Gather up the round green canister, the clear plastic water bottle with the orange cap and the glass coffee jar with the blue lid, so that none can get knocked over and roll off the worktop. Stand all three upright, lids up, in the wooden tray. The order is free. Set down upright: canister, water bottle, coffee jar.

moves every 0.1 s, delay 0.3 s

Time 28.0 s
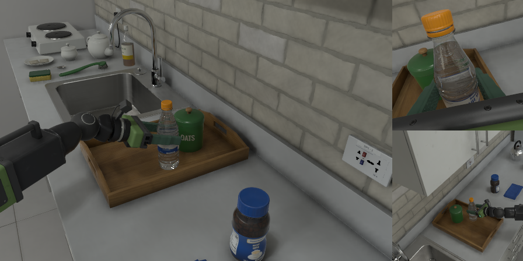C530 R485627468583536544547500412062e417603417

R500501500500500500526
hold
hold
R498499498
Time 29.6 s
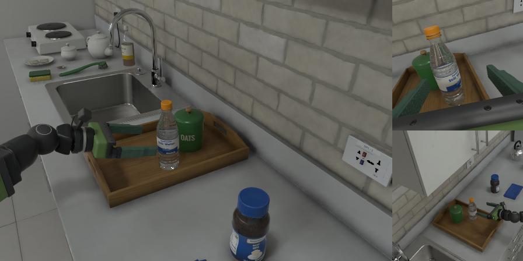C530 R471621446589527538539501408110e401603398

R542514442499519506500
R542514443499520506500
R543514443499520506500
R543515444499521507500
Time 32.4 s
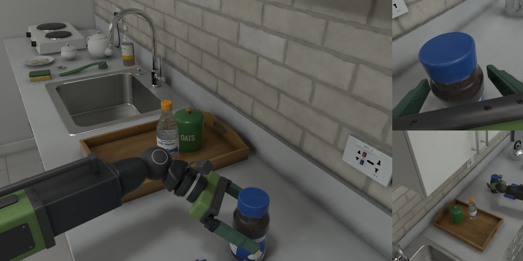C530 R535635384585547476473499404110e458603385

R500500500500500500460
R500501500500500500460
R500501500500500500490
R500501500500500500490
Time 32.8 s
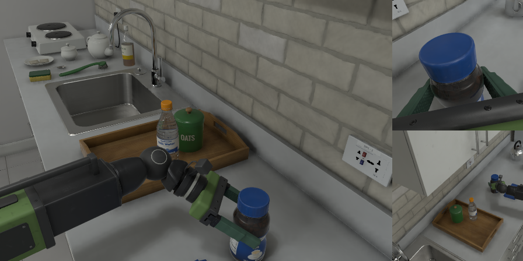C530 R535634384585547476473500404079e458603385

R500501500500500500490
hold
hold
hold
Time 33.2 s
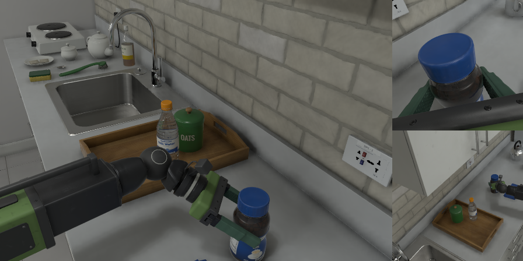C530 R535634384585547476473500404079e458603385

hold
R500498500
R500492500e500492500
R500482500e499483500
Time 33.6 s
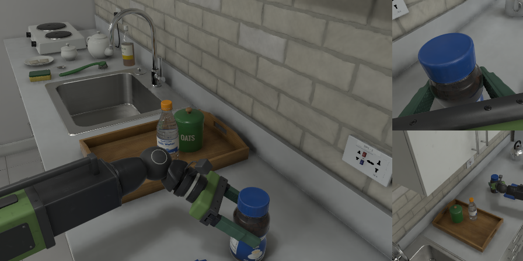C530 R535634384585547476473500404079e458603385

R500472500e499476500
R499466500e497472500
R499465500e497471500
R499468500e498472500
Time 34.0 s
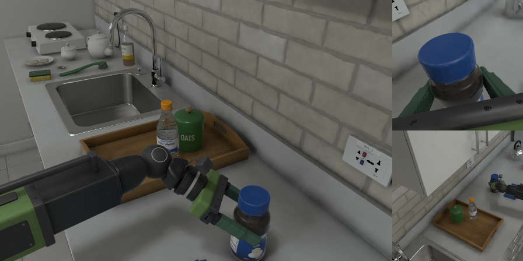C530 R535631384585547476473500404079e458598385

R500475500e500474499
R500485500
hold
hold
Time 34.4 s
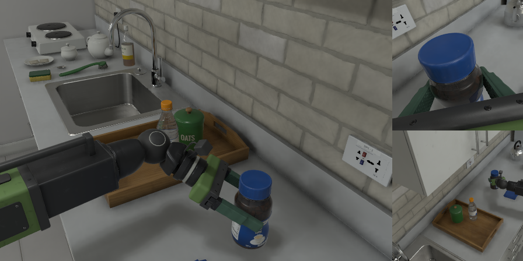C530 R535619384585546476473500404079e458588385

hold
R489499502
R476499505
R460499510
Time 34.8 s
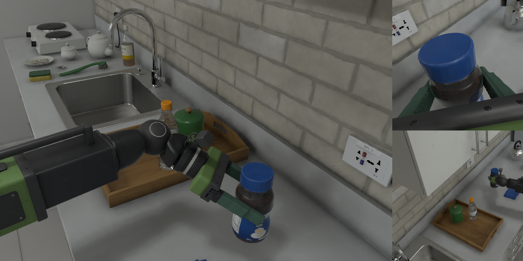C530 R535618384585547476473500404079e458587385

R448499515
R441499519
R439499521
R440499524
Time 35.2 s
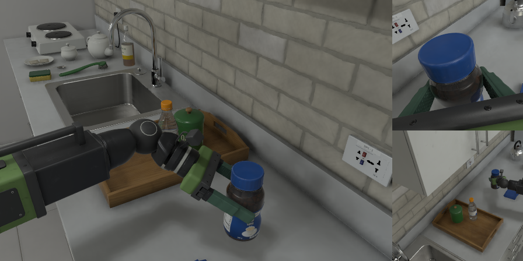C530 R526618387585546476474500404079e448587387

R441500527
R443500532
R446500536501501500500
R450500541
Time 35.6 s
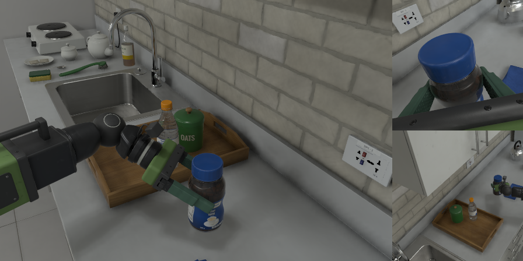C530 R506618394585546476474500404079e430587392

R453500545
R456500548
R458500551
R461500553
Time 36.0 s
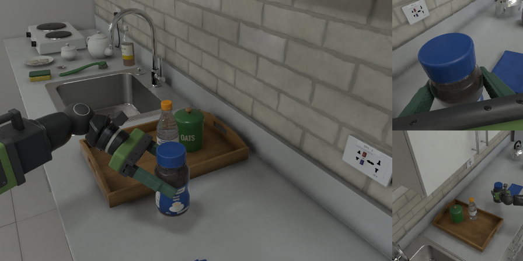C530 R488618407585546476473500404079e415587404

R463500554
R465499555
R466499555
R469499551
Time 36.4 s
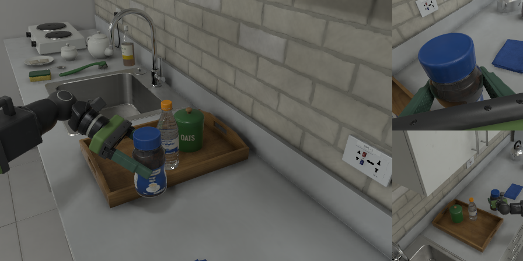C530 R472618426585546476473500404079e404587420

R474500545
R480500535
R485500526
R491499515
